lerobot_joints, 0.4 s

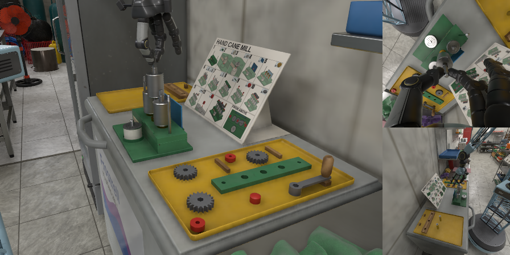R joints 40 17 -19 126 15 36 -62, 355 -418 1122, 8 -1 -100, 99 -15 8, 5, tips 0 -16 175, 30 95 177, 0 12 178, -30 96 176. Torso joints 630. Base. Camera -492 -784 1286, 88 26 -39, 29 -96 0
{"j1.pos": 39.7, "j2.pos": 17.3, "j3.pos": -19.2, "j4.pos": 125.9, "j5.pos": 15.5, "j6.pos": 36.1, "j7.pos": -61.5, "grip.pos": 3, "thumb_x.pos": 0.0, "thumb_y.pos": -16.0, "thumb_z.pos": 175.3, "index_x.pos": 30.3, "index_y.pos": 94.5, "index_z.pos": 176.6, "middle_x.pos": 0.0, "middle_y.pos": 12.4, "middle_z.pos": 177.6, "ring_x.pos": -30.3, "ring_y.pos": 95.7, "ring_z.pos": 175.6, "t1.pos": 629.7, "forward.pos": 0.0, "left.pos": 0.0, "turn_left.pos": 0.0}

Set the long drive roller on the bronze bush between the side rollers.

{"j1.pos": 41.6, "j2.pos": 20.9, "j3.pos": -17.2, "j4.pos": 127.2, "j5.pos": 18.5, "j6.pos": 31.4, "j7.pos": -64.5, "grip.pos": 0, "thumb_x.pos": 0.0, "thumb_y.pos": 8.0, "thumb_z.pos": 163.6, "index_x.pos": 30.3, "index_y.pos": 95.3, "index_z.pos": 176.0, "middle_x.pos": 0.0, "middle_y.pos": -23.1, "middle_z.pos": 156.6, "ring_x.pos": -30.3, "ring_y.pos": 95.7, "ring_z.pos": 175.6, "t1.pos": 630.0, "forward.pos": 0.0, "left.pos": 0.0, "turn_left.pos": 0.0}
